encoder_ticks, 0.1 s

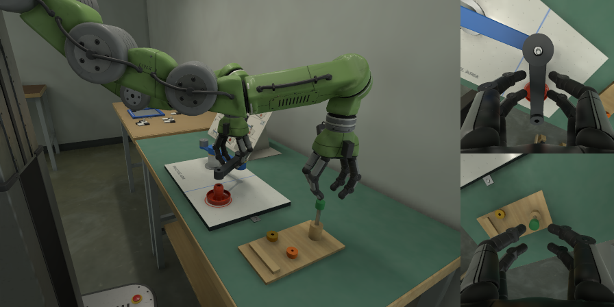R joints 17 46 12 43 136 126 129, 647 -367 154, 0 0 -100, 98 -17 0, 34, tips 19 -25 147, 18 25 147, -18 25 147, -18 -26 146. L joints -32 19 29 59 129 136 -68, 513 -72 119, 1 1 -100, 65 -76 0, 35, tips 18 26 146, 18 -26 146, -18 -25 146, -18 25 147. Torso joints 826. Base. Camera 254 -807 461, 30 88 -38, 95 -32 2
2238,2568,2187,2536,3594,3478,3517,34,19,-25,147,18,25,147,-18,25,147,-18,-26,146,1681,2260,2382,2720,3511,3593,1274,35,18,26,146,18,-26,146,-18,-25,146,-18,25,147,826,0,0,2048

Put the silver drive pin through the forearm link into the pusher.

2241,2564,2188,2539,3594,3478,3514,35,19,-25,147,18,25,147,-18,25,147,-18,-25,146,1681,2259,2383,2721,3510,3594,1274,36,18,25,146,18,-26,146,-18,-25,146,-18,25,147,826,0,0,2048
